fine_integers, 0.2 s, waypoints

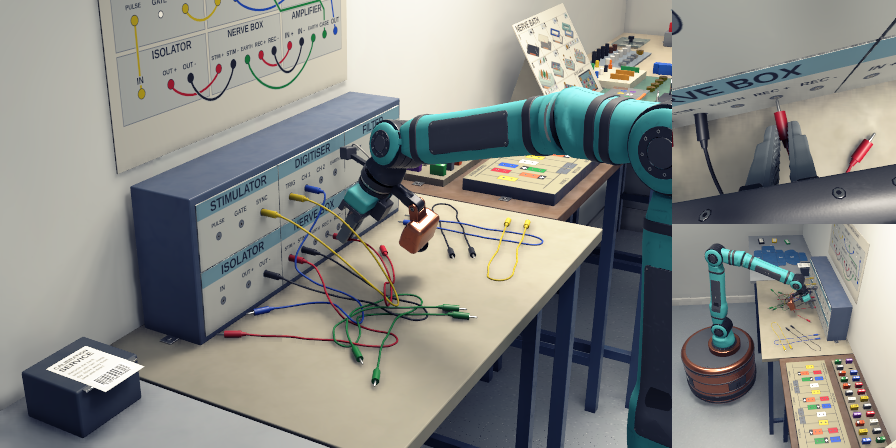R 739 -16 66, 48 12 -87, 24 -97 0, 10. Camera -421 1144 760, 66 -65 -38, -70 -71 -2
73881,-1571,6570,-29553,-3584,-7862,1035

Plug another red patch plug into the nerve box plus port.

75005,-1329,6493,-29516,-3577,-7995,32
